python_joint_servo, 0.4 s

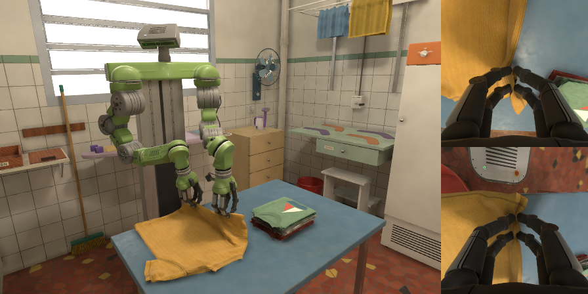R joints -26 -52 81 77 58 -127 -24, 326 -16 56, -4 23 -97, -14 96 23, 0, tips 18 -5 147, 18 10 148, -18 9 147, -18 -6 147. L joints -22 5 71 27 45 -132 -3, 535 31 92, -1 6 -100, -30 95 6, 0, tips 19 4 147, 18 -11 147, -18 -10 147, -18 6 148. Torso joints 697. Base. Camera 1343 -435 599, -84 47 -26, 49 87 -2
right.servo_j([-0.457, -0.914, 1.417, 1.349, 1.015, -2.219, -0.412])
right.gripper.move(0.000)
right.move_thumb(0.018, -0.005, 0.147)
right.move_index(0.018, 0.010, 0.148)
right.move_middle(-0.018, 0.009, 0.147)
right.move_ring(-0.018, -0.006, 0.147)
left.servo_j([-0.380, 0.085, 1.244, 0.466, 0.790, -2.309, -0.053])
left.gripper.move(0.000)
left.move_thumb(0.019, 0.004, 0.147)
left.move_index(0.018, -0.011, 0.147)
left.move_middle(-0.018, -0.010, 0.147)
left.move_ring(-0.018, 0.006, 0.148)
torso.move(0.697)
base.move(0.000, 0.000, 0.000)

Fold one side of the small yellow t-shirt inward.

right.servo_j([-0.247, -0.961, 1.389, 1.397, 1.160, -2.206, -0.591])
right.move_thumb(0.018, 0.026, 0.125)
right.move_index(0.018, -0.036, 0.114)
right.move_middle(-0.018, -0.033, 0.115)
right.move_ring(-0.018, 0.037, 0.113)
left.servo_j([-0.487, 0.289, 1.069, 0.389, 0.734, -2.289, -0.159])
left.gripper.move(0.001)
left.move_thumb(0.019, -0.029, 0.125)
left.move_index(0.018, 0.033, 0.115)
left.move_middle(-0.018, 0.035, 0.114)
left.move_ring(-0.018, -0.037, 0.114)
